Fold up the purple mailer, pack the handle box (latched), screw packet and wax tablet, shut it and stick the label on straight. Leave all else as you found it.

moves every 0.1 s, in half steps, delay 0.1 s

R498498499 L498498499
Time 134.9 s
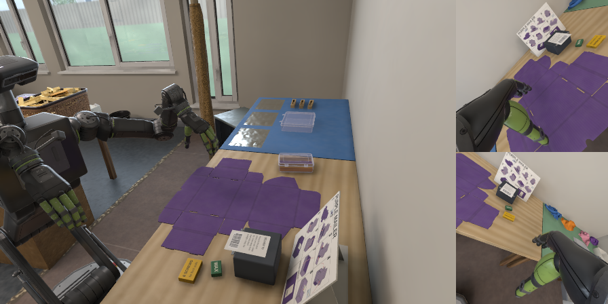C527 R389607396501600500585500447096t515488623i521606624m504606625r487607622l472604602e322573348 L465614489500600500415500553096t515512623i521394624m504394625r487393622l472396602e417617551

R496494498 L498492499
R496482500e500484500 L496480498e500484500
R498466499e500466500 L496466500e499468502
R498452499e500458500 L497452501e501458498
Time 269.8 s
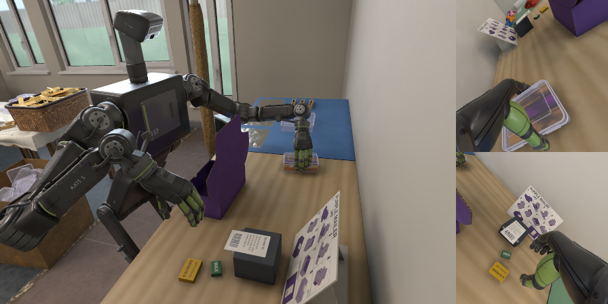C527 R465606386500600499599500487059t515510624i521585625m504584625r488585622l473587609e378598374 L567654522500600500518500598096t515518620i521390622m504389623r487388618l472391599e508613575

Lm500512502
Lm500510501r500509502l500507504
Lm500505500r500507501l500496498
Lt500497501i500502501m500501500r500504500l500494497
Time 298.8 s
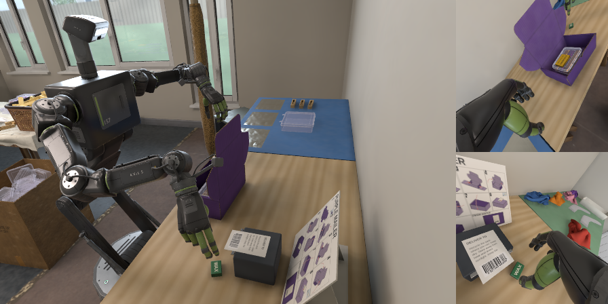C527 R480634388522597504514500401066t515506624i524587625m507588625r490540566l479539560e390602420 L476608552500600500434501575060t515491624i521416625m504416625r488415622l473413609e435574641

R499518502
hold
R497498501500500500500
R497502501
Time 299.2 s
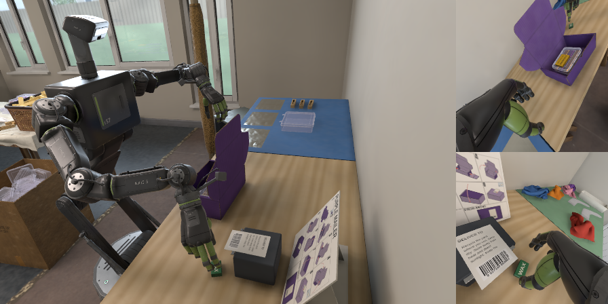C527 R481642388524597502509500400067t515506624i524587625m507588625r490540566l479539560e390605422 L476608552500600500434501575060t515491624i521416625m504416625r488415622l473413609e435574641

R494522504500502500500
R489546506500504500500
R491558505500504500500
R495556502t500505500i500495500m500495500
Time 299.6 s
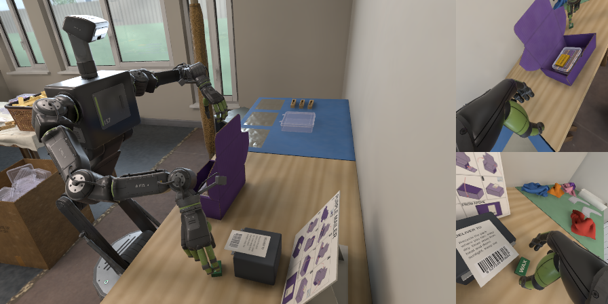C527 R480647389524597502507500400067t515506624i524587625m507588625r490540566l479539560e389607423 L476608552500600500434501575060t515491624i521416625m504416625r488415622l473413609e435574641

R497542501500502500500t500508500i499496500m500496500l500500499
R496524498t500504500i500496500m500496500l500501500
R497510501t500510500i499495500m500495500r500500499l500500499
Rt500499500i500499500m500499500r500501500l500500501
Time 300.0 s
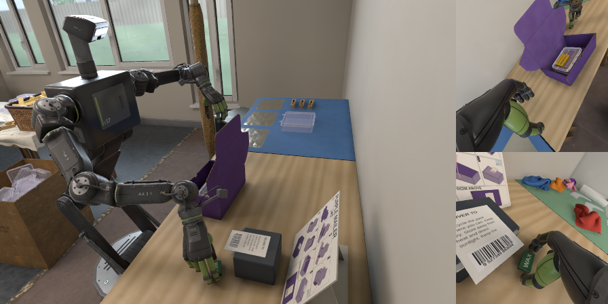C527 R479657389524597502506500400057t515512625i524583625m507583625r490540566l479539559e390610426 L476608552500600500434501575060t515491624i521416625m504416625r488415622l473413609e435574641

hold
Rt500504500i500494500m499494500r500500501
Rt500511500i500488500m499488501
Ri500488500
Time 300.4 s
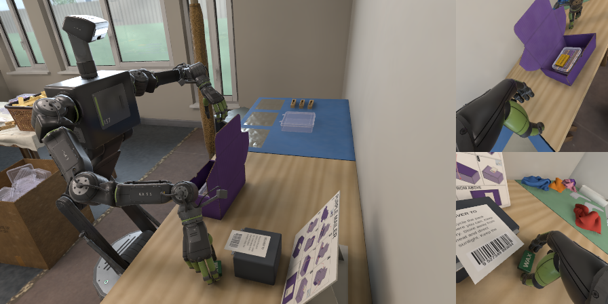C527 R479657389524597501506500400054t515513625i523581626m507582625r490541566l478539560e390610426 L476608552500600500434501575060t515491624i521416625m504416625r488415622l473413609e435574641

Ri500498500m500488500
Rt501507499i500496499m500499499r500500499l501500499
Rt502521495i499490497m500494497r500500497l501500497
Rt503534489i498483496m499488495
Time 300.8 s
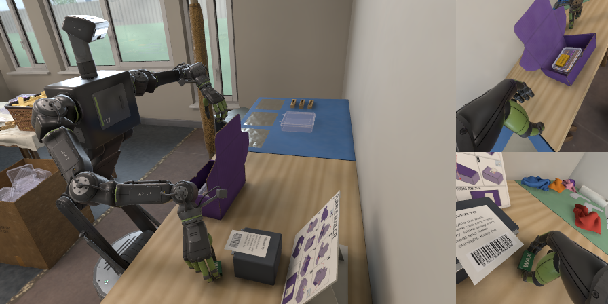C527 R479657389524597501506499400041t515518625i524574626m507575626r490540566l479539560e390610426 L476608552500600500434501575060t515491624i521416625m504416625r488415622l473413609e435574641

Rt503535488i498481495m499485495r500500497l501500497
Rt504535488i498479495m499483495r500500497l501500497
Rm499482495r500500497
Rr500500497l500500498
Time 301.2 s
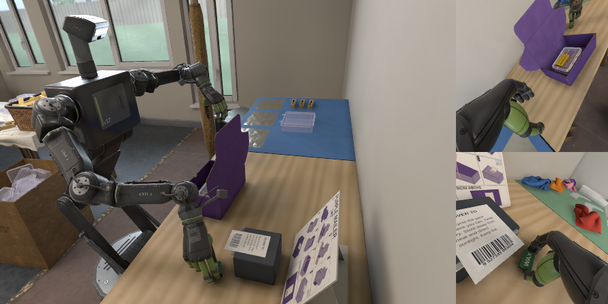C527 R479657389524597501506500400039t515521624i524574625m507575625r490540562l479539556e390610426 L476608552500600500434501575060t515491624i521416625m504416625r488415622l473413609e435574641

Rr500500497l500500498
hold
R497496501m499483495r500501498l500501498
R497460501502496501500e494484484
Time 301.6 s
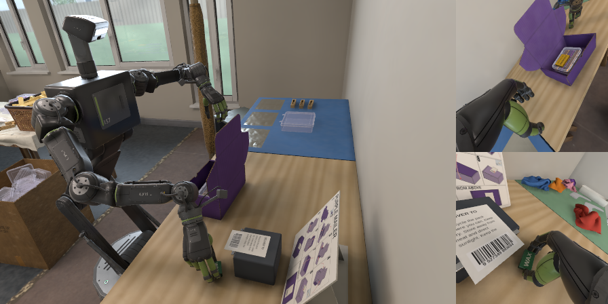C527 R479657389524597501506500400039t515521624i524574625m506575625r491540559l479539553e390610426 L476608552500600500434501575060t515491624i521416625m504416625r488415622l473413609e435574641

R497420503500492500500t503532489i498481495m499485495r499501498
R485406517500484500500t503527492i498483496m500487496r499501498l500501499
R474416537501478498500
R463438556501478498500t503530491i498482496m500486496r500502499l500501499
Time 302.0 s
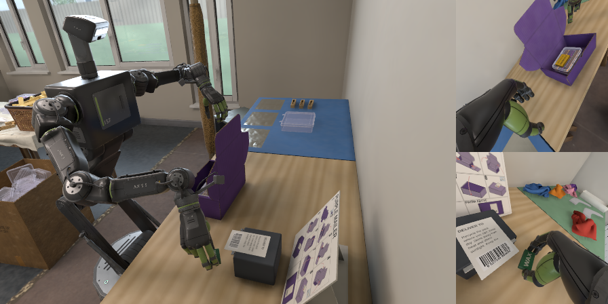C527 R478644391524597503513500401039t515520624i524574625m506575625r490541557l479540552e387607421 L476608552500600500434500575060t515491624i521416625m504416625r488415622l473413609e435574641

R458454573502476501500t504534489i498480495m499484495l500501499
R454468580501476503500t504535488i498479495e460506482
R453472582502476501500
R457476584502476501500
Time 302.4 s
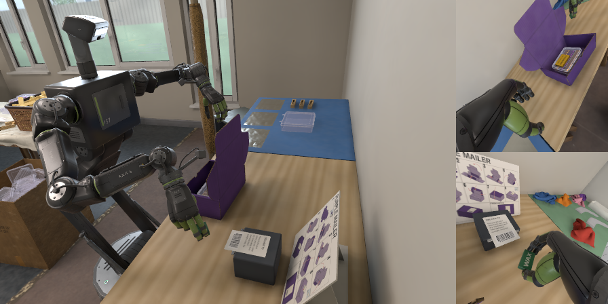C527 R469632408523597507532500405039t515520624i524574626m506575625r490543556l478542551e376608415 L476608552500600500434501575060t515491624i521416625m504416625r488415622l473413609e435574641

R464476587502476501500
R477476593502476501500
R490476594502476501500
R505476595502476501500
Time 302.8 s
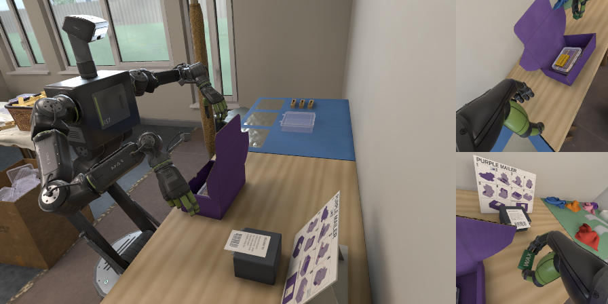C527 R463628425522597511546500411039t515520624i524574626m506575625r490543556l478542551e374610416 L476608552500600500434501575060t515491624i521416625m504416625r488415622l473413609e435574641

R515474593500476500500t503532490i497481495m499485496e545494521
R524474590500476500500t503529491i497483495m499487496
R528478588500476500500t503527492i498484496m500488497
R531482591502476501500t503526493m500489497
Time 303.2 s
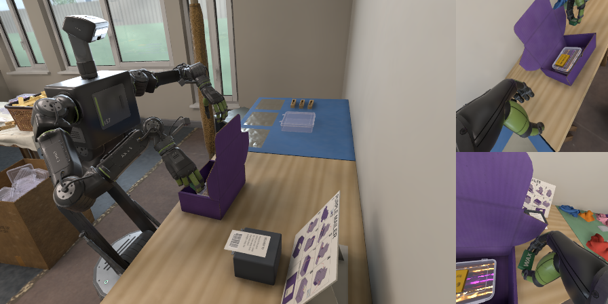C527 R466623446519597515561500421039t515520624i523574626m506575625r490543556l478542551e383610420 L476608552500600500434500575060t515491624i521416625m504416625r488415622l473413609e435574641

R530490584502476501500
R521514565500478500500
R510536535501484498500
R502538514501488498500i498485497
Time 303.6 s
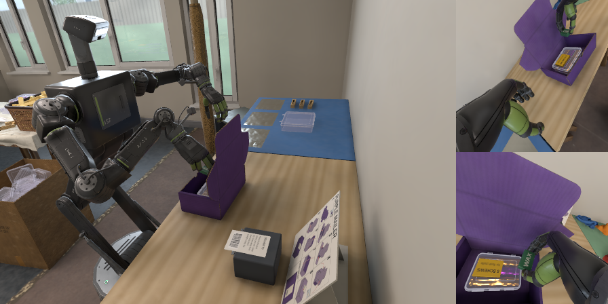C527 R472622464515597518574501433039t515520624i524574625m506575625r490543556l478542551e393610429 L476608552500600500434501575060t515491624i521416625m504416625r488415622l473413609e435574641

R499528502501492498500t502526493
R498516499
hold
hold
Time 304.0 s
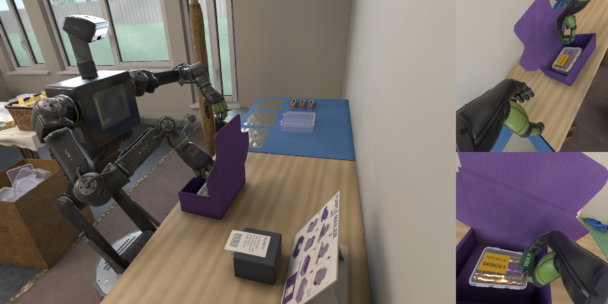C527 R473629466515597519579500438039t515520624i523574626m506575625r490543556l478542551e390613429 L476608552500600500434501575060t515491624i521416625m504416625r488415622l473413609e435574641

hold
R497522497e493504497
R498546495e484512497
R499550497
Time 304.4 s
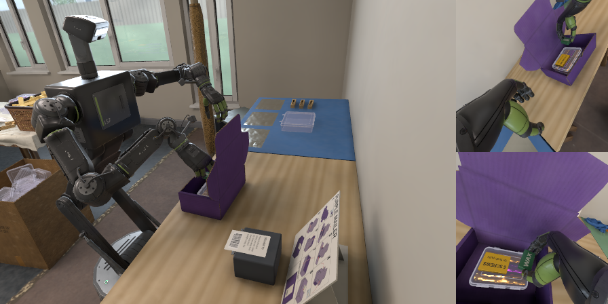C527 R473631466515597519578500438039t515520624i523574626m506575625r490543556l478542551e389614429 L476608552500600500434501575060t515491624i521416625m504416625r488415622l473413609e435574641

R498540499
R498530499
R498520499
R496520498
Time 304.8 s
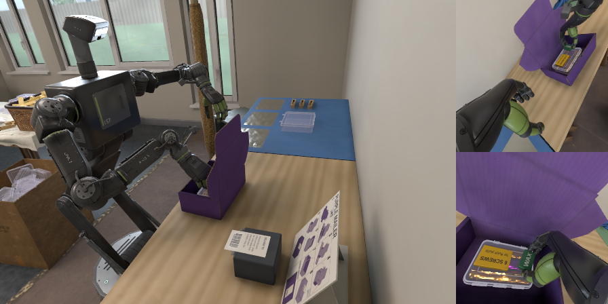C527 R474641465515597519578500438039t515520624i523574626m506575625r490543556l478542551e386617429 L476608552500600500434501575060t515491624i521416625m504416625r488415622l473413609e435574641

R496522498
R498514499
hold
Rt502529492i499483496m500488497
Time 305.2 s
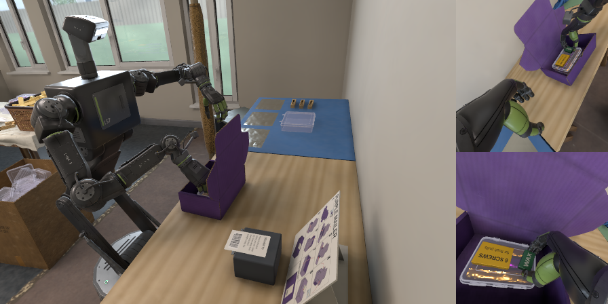C527 R474645465515597519578500438039t515520624i523574626m506574625r490543556l478542551e385619430 L476608552500600500434501575060t515491624i521416625m504416625r488415622l473413609e435574641

Rt502533490i499481495m500486496
Rt503536487i498479494m500484495
Rt503536488 Lt500503500i500497501m500498500r500502500
Ri498480495 Lt500509501i501490501m500493501r500516495l500507501
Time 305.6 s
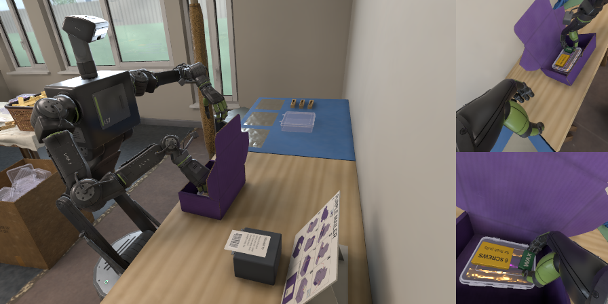C527 R474645465515597519578500438039t515520624i524573625m507574625r490543556l478542551e385619430 L476608552500600500434501575060t515491624i521416625m504416625r488415622l473413609e435574641

Lt500516500i502487501m501485501r501538477l504531495
Lt500518498i502483498m502482500r502540458l507547473
Lm502485499r502526456l505538454
Li501493498r501509471l502516461
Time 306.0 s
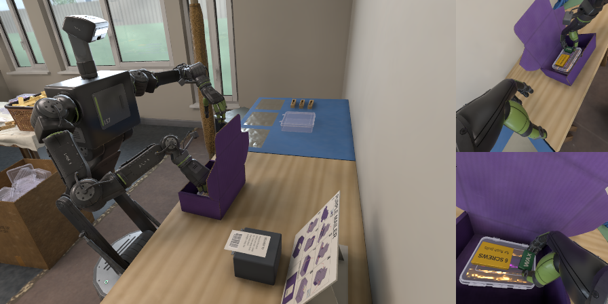C527 R474645465515597519578500438039t515520624i524573625m507574625r490543556l478542551e385619430 L476608552500600500434501575090t515506624i523401626m505402626r489452599l477446603e435574641

Ll500500478
Lr500500497l500499495
Lr500500498l501500498
Rt503524493i498487497m499490497 L498490495t500500501i500501501m500501500r500500498l500500498
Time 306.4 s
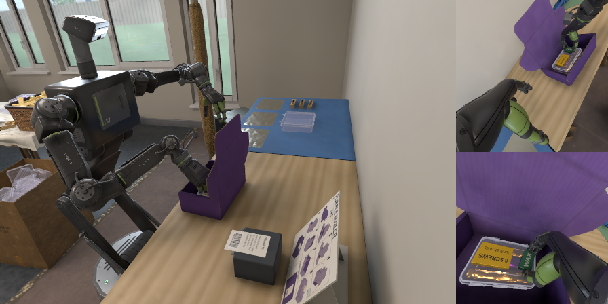C527 R474645465515597519578500438039t515520624i524573625m507574625r490543556l478542551e385619430 L476608552500600500434501575096t515512623i524394624m506394625r490461570l479461562e435574641

Rt501506499i500497499m500497499 L500466485500498500500r500500498
R496492500t500498500i500502500m500501500 L504448471498496499500t500496501i500504501m500504500r500500498
R496466500t500497500i500504500m500504500 L509450456499492497500t500496501l500500499
R492438494503500499500t500499500i500502500m500502500 L512458444497490497500t500494501i500503500m500505500r500499498
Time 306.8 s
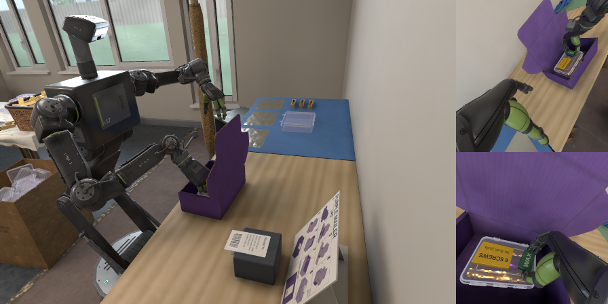C527 R473645466515597519578500438042t515518624i524574625m507575625r490543556l478542551e385618430 L477602549500600499433501574096t515512623i523397625m506395625r490461568l478461560e440576637

R472432485508502493500t500498500i500503500m500503500 L512462440497490497500t500493502i500499499m500502500
R450436470513506486500t500495500i500504500m500504500r500498502l500499501e456492458 L511464439498490495500t500499501i500495499e555502433
R438446458519506482500t500496500i500503500m500502500r500498506l501498505 L510466436498490495500t500497500i501497498m500504500e550496430
R434452448523506480500t500499500i500501500m499500501r500500505l500498504 L510468436498490495500i501503498m500505500e545496431
